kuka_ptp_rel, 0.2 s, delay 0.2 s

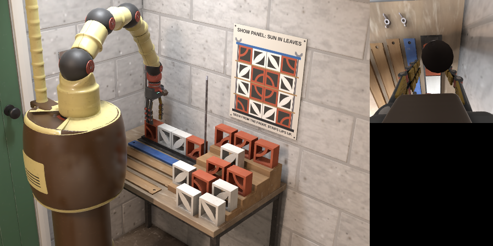R joints -26 57 27 61 0 34 -68, 652 305 146, 0 0 -100, 100 8 0, 66. Torso joints 410. Base. Camera -917 -1638 1255, 61 67 -41, 74 -67 1

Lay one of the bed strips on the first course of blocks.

PTP_REL {A1 0.08, A2 -5.30, A3 3.78, A4 6.66, A5 0.01, A6 -5.13, A7 -0.10}
